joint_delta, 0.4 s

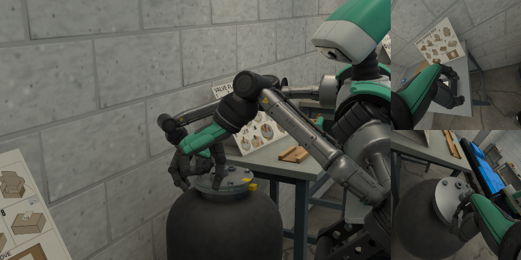R joints 96 8 -109 46 -77 113 0, 535 -139 31, 0 0 -100, -80 -60 0, 4, tips 18 33 106, 18 60 108, 7 43 63, -10 41 57, -22 42 51. L joints 136 114 -97 137 81 -90 31, 339 399 232, 0 -1 -100, -99 -17 0, 44, tips 15 -17 125, 24 -76 125, 6 -77 125, -10 -40 66, -22 -39 60. Torso joints 251. Base. Camera 52 1200 567, 33 -91 -26, -94 -34 -3

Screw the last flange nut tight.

R455534594390644472876496t500503498i501493497m500501499r499502499l500500500 L500500500500501500500499t500500500r500500500l500500499 B500500500
